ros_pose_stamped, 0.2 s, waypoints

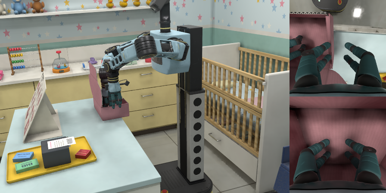R 427 -49 837, 0 0 -100, -6 100 0, 36, tips 19 -27 131, 19 26 131, -19 27 131, -19 -27 131. L 413 124 915, 0 -1 -100, -5 100 -1, 34, tips 19 24 131, 19 -25 133, -19 -25 133, -19 24 131. Base. Camera 701 1657 1481, -27 -91 -32, -95 31 -5
right_pose: {position: {x: 0.4265, y: -0.0488, z: 0.8375}, orientation: {x: -0.031, y: 1.000, z: 0.000, w: 0.002}}
right_gripper: {position: 0.0365}
right_thumb: {thumb_x: 0.0187, thumb_y: -0.0268, thumb_z: 0.1310}
right_index: {index_x: 0.0186, index_y: 0.0259, index_z: 0.1308}
right_middle: {middle_x: -0.0186, middle_y: 0.0265, middle_z: 0.1309}
right_ring: {ring_x: -0.0186, ring_y: -0.0272, ring_z: 0.1311}
left_pose: {position: {x: 0.4131, y: 0.1236, z: 0.9151}, orientation: {x: 0.027, y: -1.000, z: 0.006, w: 0.001}}
left_gripper: {position: 0.0335}
left_thumb: {thumb_x: 0.0187, thumb_y: 0.0245, thumb_z: 0.1310}
left_index: {index_x: 0.0186, index_y: -0.0253, index_z: 0.1326}
left_middle: {middle_x: -0.0186, middle_y: -0.0254, middle_z: 0.1325}
left_ring: {ring_x: -0.0186, ring_y: 0.0243, ring_z: 0.1309}
base: {forward: 0.0000, left: 0.0000, turn_left: 0.000}

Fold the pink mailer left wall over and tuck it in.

right_pose: {position: {x: 0.4265, y: -0.0501, z: 0.8284}, orientation: {x: -0.028, y: 1.000, z: -0.002, w: -0.001}}
right_gripper: {position: 0.0441}
right_thumb: {thumb_x: 0.0186, thumb_y: -0.0321, thumb_z: 0.1322}
right_index: {index_x: 0.0186, index_y: 0.0282, index_z: 0.1318}
right_middle: {middle_x: -0.0186, middle_y: 0.0268, middle_z: 0.1311}
right_ring: {ring_x: -0.0186, ring_y: -0.0239, ring_z: 0.1312}
left_pose: {position: {x: 0.4141, y: 0.1074, z: 0.9256}, orientation: {x: 0.025, y: -1.000, z: 0.001, w: 0.002}}
left_gripper: {position: 0.0347}
left_thumb: {thumb_x: 0.0187, thumb_y: 0.0236, thumb_z: 0.1312}
left_index: {index_x: 0.0186, index_y: -0.0265, index_z: 0.1334}
left_middle: {middle_x: -0.0186, middle_y: -0.0272, middle_z: 0.1328}
left_ring: {ring_x: -0.0186, ring_y: 0.0247, ring_z: 0.1308}
base: {forward: 0.0000, left: 0.0001, turn_left: 0.000}
